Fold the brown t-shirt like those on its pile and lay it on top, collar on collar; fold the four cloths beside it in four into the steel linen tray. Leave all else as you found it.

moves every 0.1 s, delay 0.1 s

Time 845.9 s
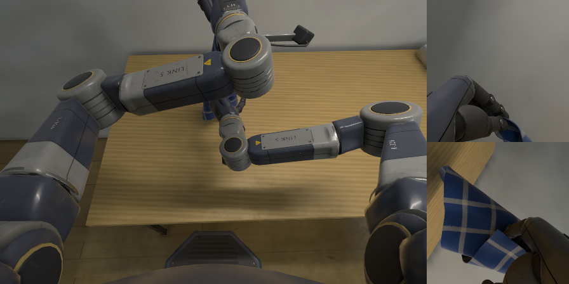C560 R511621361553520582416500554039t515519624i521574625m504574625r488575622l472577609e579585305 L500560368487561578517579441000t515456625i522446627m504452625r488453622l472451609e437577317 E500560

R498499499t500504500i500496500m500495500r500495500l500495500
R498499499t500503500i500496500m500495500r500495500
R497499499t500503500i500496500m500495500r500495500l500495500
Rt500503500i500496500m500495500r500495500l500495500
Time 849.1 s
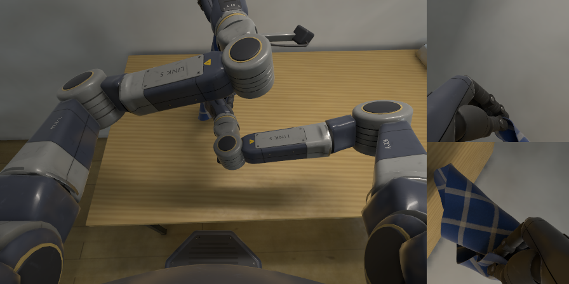C560 R508621362553520582416500554000t515541625i521550625m505548626r488547622l472549610e577586306 L500560368487561578517579441000t515456625i522446627m504452625r488453622l472451609e437577317 E500560

hold
hold
hold
hold
hold
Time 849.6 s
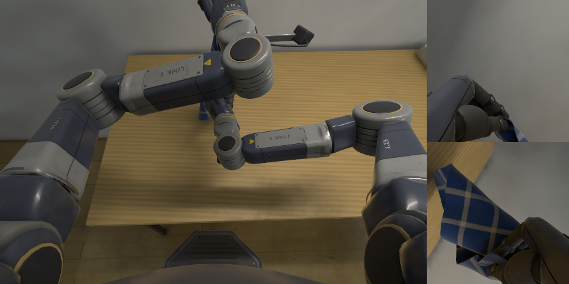C560 R508621362553520582416500554000t515541625i521550626m505548626r488547622l472549610e577586306 L500560368487561578517579441000t515456625i522446627m504452625r488453622l472451609e437577317 E500560

hold
R502499497500499501500 L500500499500501500500
R505498495499498503500
R508498494499496506500 L501499498500502500500
R511497492499495508500e522491491 L502499498500502500500
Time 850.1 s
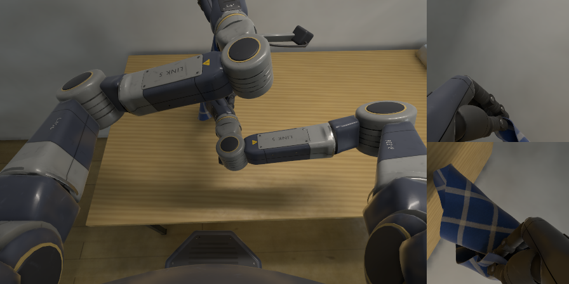C560 R509621361550523583415498552000t515541625i521550625m505548626r488547622l472549610e581585304 L500560368488561578516579440000t515456625i522446627m504452625r488453622l472451609e437577317 E500560

R513496491499494508500 L502499498500502500500
R514495491499494509500 L502500498500503500500
R514495490499494510500 L501500498500503500500
R513494489499493510500 L500499498501503500500
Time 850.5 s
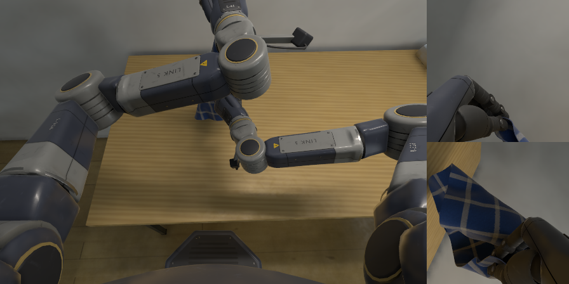C560 R514620357539530587411487544000t515541625i521550625m505548626r488547622l472549610e593581298 L502561368492562578513579440000t515456625i522446627m504452626r488453622l472451609e436578316 E500560

R512494490499493509500 L500499498501503500500
R512494490498493509500 L500499498500503500500
R512493490498493510500 L500499498500503500500
R511493489499494510500 L499499498500503500500
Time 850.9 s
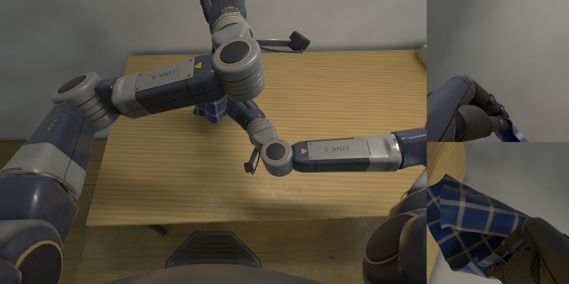C560 R519617353525536590410475535000t515541625i521550625m505548626r488547622l472549610e605576288 L502561367495561579510579439000t515456625i522446627m504452626r488453622l472451609e434578316 E500560

R511493489499494510500 L499499498500503500500e492498500
R510493490499493510500 L498499498500503499500
R510493490499493510500r500500499 L498499498501503499500
R509493490498493510500e515491473 L498499498501503500500
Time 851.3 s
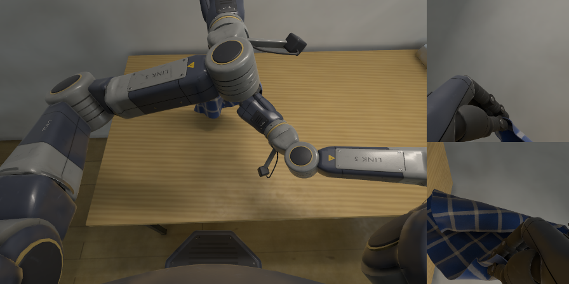C560 R523614349510540591411462526000t514541625i521549625m505548626r488547622l472550610e613573275 L502561367499562579508579439000t515456625i522446627m504452626r488453622l472451609e431578316 E500560

R509493490498493510500 L498498498500503500500
R508493490498494510500l501497498 L498498498500503500500
R507492490497493509500 L497499498500505499500
R507491490496493508500 L495499498500507499500
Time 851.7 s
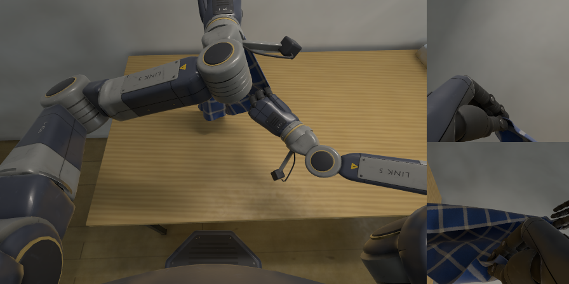C560 R526611345495544590415451519000t514541625i521549625m505548626r487548622l473550609e618569264 L503561367503562579504579438000t515456625i522446627m504452626r488453622l472451609e427579315 E500560

R507490490495493507500 L494499498501509499500
R507489491494492507500 L493499498501509499500
R507488491494492507500 L492498498500509499500
R507488491494492507500 L492498498500509498500
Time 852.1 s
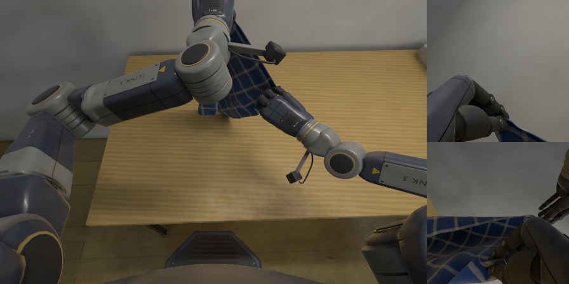C560 R529607341480550584419444513000t514541625i521549625m505548626r487549622l473549609e621559258 L501562366514561578497579438000t515456625i522446627m504452626r488453622l472451609e419582312 E500560

R506487491494493508500 L491499498500508498500
R506487491494493508500 L490499497500508499500
R505486490495492507500 L490498497500509499500e476501488
R504486490495492507500 L490498497500508499500
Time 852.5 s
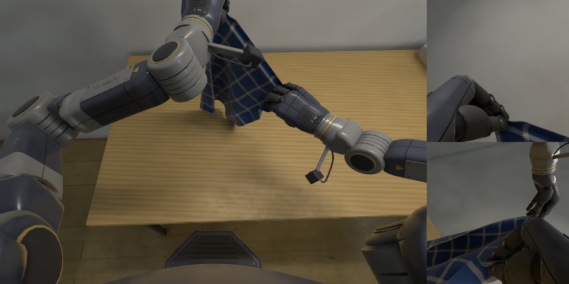C560 R531602337465554577423436510000t514541625i521549625m505548626r487550623l473549609e619541260 L499562365525562575490578439000t515456625i522446627m504452626r488453622l472451609e410584307 E500560

R502491494 L492499498501505499500
R501497498499499502500
hold
hold
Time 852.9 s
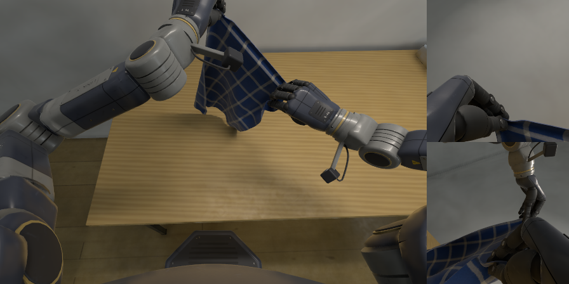C560 R532599335458555572426433508000t514541625i521549625m505548626r487550623l473549609e618536261 L497562364531561573487579440000t515456625i522446627m504452626r488453622l472451609e406585305 E500560

R500499499 L498498500
L497498500500499500500
hold
hold
